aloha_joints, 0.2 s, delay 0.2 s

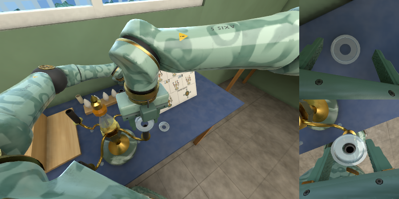R joints 117 -6 -91 103 -104 100 -146, 305 103 272, 1 0 -100, 67 -74 0, 57. L joints 82 44 -97 61 -125 52 27, 669 402 47, 47 9 -88, 20 -98 1, 87. Torso joints 309. Base. Head 21 48. Camera 151 28 563, 63 24 -74, 36 -93 0
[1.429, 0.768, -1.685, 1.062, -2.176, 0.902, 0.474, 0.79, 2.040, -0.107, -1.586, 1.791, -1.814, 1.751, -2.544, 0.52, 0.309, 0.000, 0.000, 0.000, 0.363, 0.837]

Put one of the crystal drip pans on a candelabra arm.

[1.430, 0.768, -1.686, 1.064, -2.178, 0.903, 0.476, 0.79, 2.035, -0.097, -1.585, 1.824, -1.816, 1.748, -2.519, 0.43, 0.309, 0.000, 0.000, 0.000, 0.363, 0.837]
